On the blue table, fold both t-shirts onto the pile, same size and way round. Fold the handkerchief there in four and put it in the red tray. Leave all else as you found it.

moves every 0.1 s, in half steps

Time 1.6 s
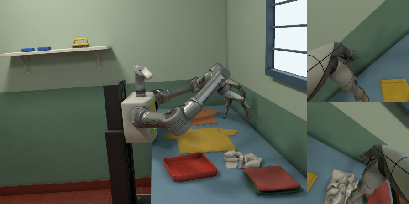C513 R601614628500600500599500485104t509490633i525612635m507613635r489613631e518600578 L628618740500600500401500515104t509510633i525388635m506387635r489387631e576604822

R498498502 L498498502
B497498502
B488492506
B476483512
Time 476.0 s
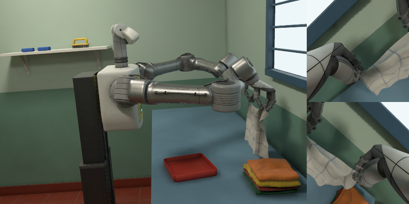C513 R623596592500600500599500514000t518546632i525562635m507561635r489557631e558559508 L623596640500600501401500510000t518452632i525439635m506442634r489445631e547548717

Rt500510496 Lt500490496
Rt500510496 Lt500490496
Rt500510496 Lt500490496
Rt500510496 Lt500490496
Rt500510496 Lt500490496
Rt500510496 Lt500490496
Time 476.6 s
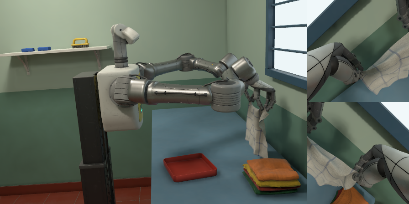C513 R623596592500600500599500514000t518546632i525562635m507561635r489557631e558559508 L623596640500600501401500510000t518452632i525439635m506442634r489445631e547548717

Rt500510496 Lt500490496 B499505500
Rt500510496 Lt500490496 B496515500
Rt500510496 L496498504498500500500t500490496 B493527499
Rt500510496 Lt500490496 B490538498
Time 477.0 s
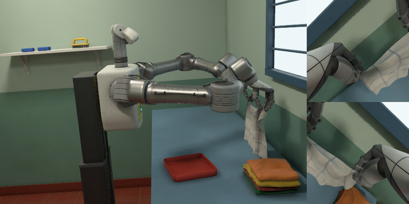C513 R622596596500600501599500514000t518546632i525562635m507561635r489557631e556559514 L622596644500600501401500511000t518452632i525439635m506442634r489445631e546548723

Rt500510496 Lt500490496 B487547498
Rt500510496 Lt500490496 B485555499
Rt500510496 L498498500t500490496 B484560499
R498498500t500510496 Lt500490496 B483563498
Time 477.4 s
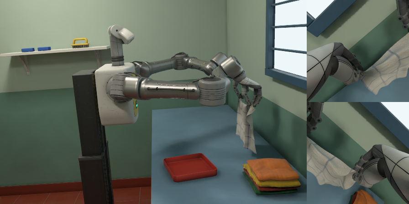C513 R615595619500600500599500514000t518546632i525562635m507561635r489557631e549559535 L615595667500600500401500511000t518452632i525439635m506442634r489445631e540548745

Rt500510496 Lt500490496 B483564498
Rt500510496 Lt500490496 B483563498
Rt500510496 Lt500490496 B484560498
Rt500510496 Lt500490496 B485554498
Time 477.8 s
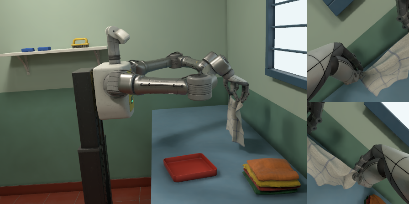C513 R608595645500600500599500513000t518546632i525562635m507561635r489557631e542559561 L609596692500600500401500512000t518452632i525439635m506442634r489445631e534548771

Rt500510496 Lt500490496 B488545499
Rt500510496 Lt500490496 B490536499
Rt500510496 Lt500490496 B493525499
Rt500510496 Lt500490496 B496514500
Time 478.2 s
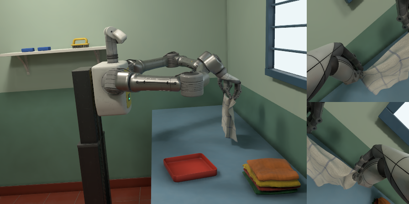C513 R603595660500600500599500513000t518546632i525562635m507561635r489557631e537559577 L604596708500600500401500512000t518452632i525439635m506442634r489445631e530548786

Rt500510496 Lt500490496
Rt500510496 Lt500490496
Rt500510496 Lt500490496
Rt500510496 Lt500490496
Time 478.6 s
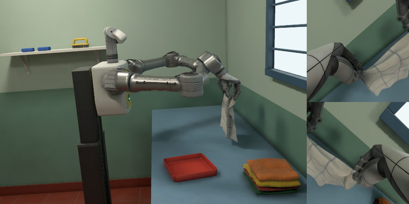C513 R603596660500600500599500513000t518546632i525562635m507561635r489557631e537559578 L604596708500600500401500512000t518452632i525439635m506442634r489445631e529548787

Rt500510496 Lt500490496
Rt500510496 Lt500490496
Rt500510496 Lt500490496
Rt500510496 Lt500490496
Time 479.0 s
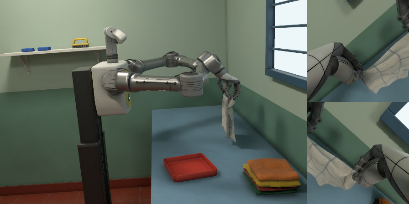C513 R603595661500600500599500513000t518546632i525562635m507561635r489557631e537559578 L604595709500600500401500512000t518452632i525439635m506442634r489445631e529548788

Rt500510496 Lt500490496
Rt500510496 Lt500490496
Rt500510496 Lt500490496
Rt500510496 Lt500490496
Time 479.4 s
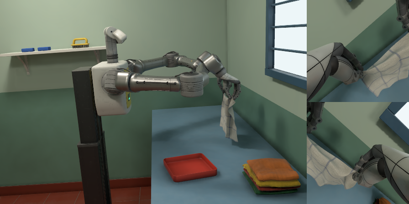C513 R603595661500600500599500513000t518546632i525562635m507561635r489557631e537559578 L604596709500600500401500512000t518452632i525439635m506442634r489445631e529548788

Rt500510496 Lt500490496
R498500498t500510496 L498500500t500490496
R500506498t500510496 L498506500t500490496
R500516500t500510496 L496516500t500490496
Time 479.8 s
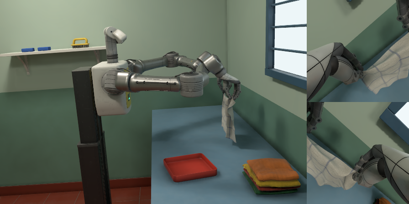C513 R603596661500600500599500513000t518546632i525562635m507561635r489557631e537559578 L604596709500600500401500512000t518452632i525439635m506442634r489445631e529548788

R500526500t500510496 L496526500500498500500t500490496
R500534500500498500500t500510496 L496534500t500490496
R500542498t500510496 L496538500t500490496
R494544498t500510496 L492544500t500490496
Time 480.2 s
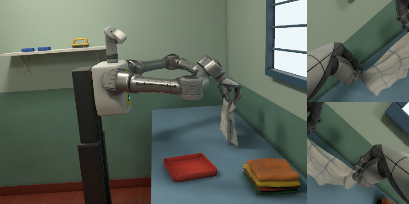C513 R604603661500600500599500514000t518546632i525562635m507561635r489557631e536563578 L604603709500600500401500511000t518452632i525439635m506442634r489445631e529553788

R482542499t500510496 L482542501500498498500t500490496
R472540500t500510496 L472540500t500490496
R464538500t500510496 L464538500t500490496
R462536500t500510496 L462538500t500490496
